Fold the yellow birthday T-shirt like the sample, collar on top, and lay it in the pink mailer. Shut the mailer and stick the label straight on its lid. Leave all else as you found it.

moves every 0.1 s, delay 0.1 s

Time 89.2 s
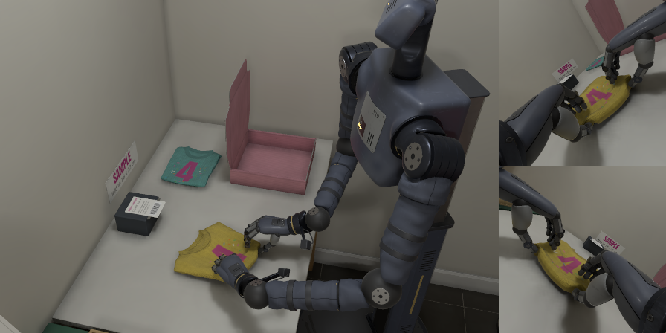C540 R507807524453588500413453517029t515525624i521568625m504568625r488569622l472571609e586762592 L489807498482588544549547426029t515475624i521432625m504431625r488431622l473429609e580754442

R503491497 L505491498
R506483495500500498500 L507482495499500499500
R508475495500500497500 L507475494497500498500
R505472500500498496500e502499506 L496475497494501497500
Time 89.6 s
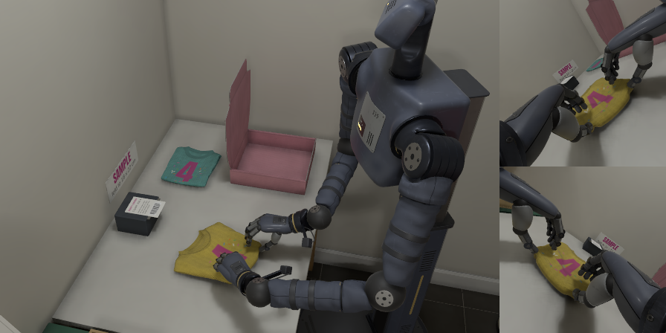C540 R508802522454589500412455517029t515525624i521568625m504568625r488569622l472571609e588762591 L491801496483589543550545426029t515475624i521432625m504431625r488431622l473429609e583752436

R500475508500495494500 L481479500491501496500
R495481515501494493500 L467485503490501495500
R494486519501495494500 L460490506491501496500
R494489520501495494500 L457493506491500496500
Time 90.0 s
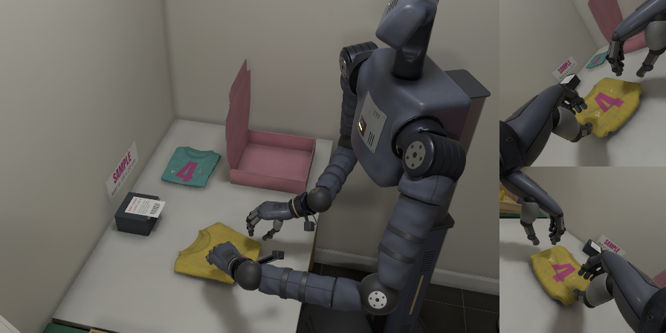C540 R509792526462593498408463511028t515525624i521568625m504568625r488569622l472571609e587761598 L482794496489594531551532420029t515475624i521432625m504431625r488431622l473429609e568746437

R495490521501494494500 L458496506491500496500
R495488523501494494500 L459501509490501497500
R495487524502493493500 L461507514489501497500
R495489522503493493500e485492525 L465513517489500497500
